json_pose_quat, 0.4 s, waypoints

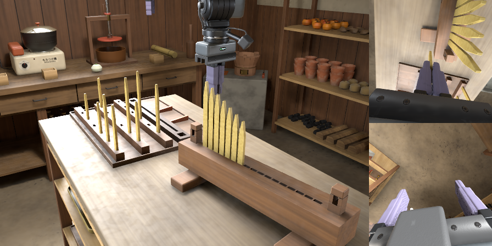R 397 -431 1193, 0 0 -100, 0 -100 0, 94. L 21 737 1107, 0 0 -100, 75 66 0, 6. Base. Camera 20 1610 1376, 9 -92 -39, -100 -9 -1
{"right": {"position": [0.397, -0.431, 1.193], "rotation": [0.000, -1.000, 0.000, 0.000], "gripper": 0.094}, "left": {"position": [0.021, 0.737, 1.107], "rotation": [0.002, 0.412, 0.911, -0.001], "gripper": 0.006}, "base": [0.000, 0.000, 0.000]}

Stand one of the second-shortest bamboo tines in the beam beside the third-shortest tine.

{"left": {"position": [-0.072, 0.853, 1.109], "rotation": [0.000, 0.392, 0.920, 0.001], "gripper": 0.000}}
